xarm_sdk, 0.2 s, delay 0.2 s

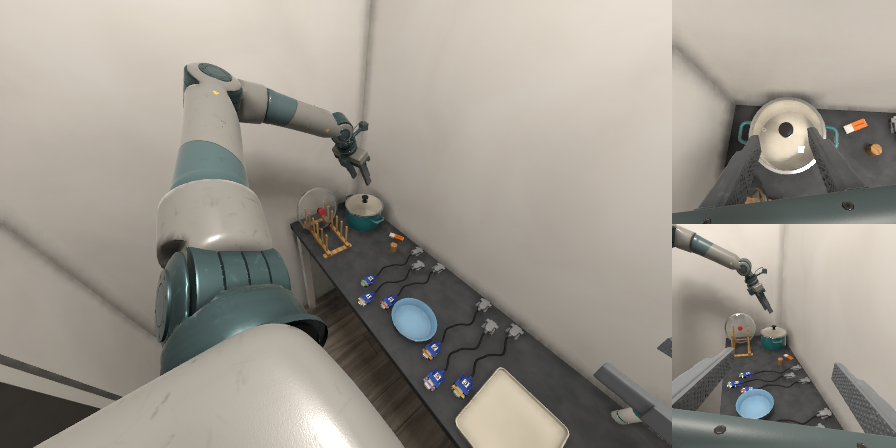R 488 -73 378, 29 93 -23, 94 -31 -10, 128. L 616 670 244, 48 10 -87, 20 -98 0, 62. Camera 100 71 708, 41 62 -67, 83 -55 0
right.set_servo_cartesian([488.2, -72.9, 378.0, -156.4, -75.6, 48.6])
right.set_gripper_position(850)
left.set_servo_cartesian([616.0, 670.3, 244.5, 179.9, -29.6, 11.8])
left.set_gripper_position(413)

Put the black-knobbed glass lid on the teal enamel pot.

finish()
